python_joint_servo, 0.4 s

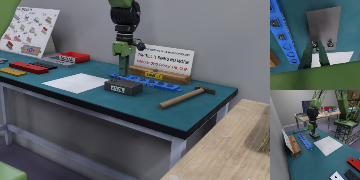R joints -4 39 107 0 34 89, 820 57 50, 0 0 -100, -100 -10 0, 19. Torso joints 555. Camera -125 -510 338, 84 46 -30, 49 -87 5
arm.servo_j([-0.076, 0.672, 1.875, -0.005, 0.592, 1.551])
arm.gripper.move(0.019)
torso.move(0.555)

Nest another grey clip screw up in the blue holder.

arm.servo_j([-0.079, 0.718, 1.766, -0.006, 0.657, 1.073])
arm.gripper.move(0.017)
